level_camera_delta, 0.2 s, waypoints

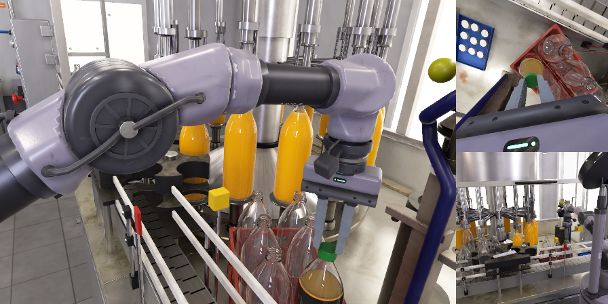R 187 338 442, 1 100 1, -91 1 42, 25. Camera 636, 2 38 93, 100 -4 0

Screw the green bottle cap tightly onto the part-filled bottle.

R501515500500509501500
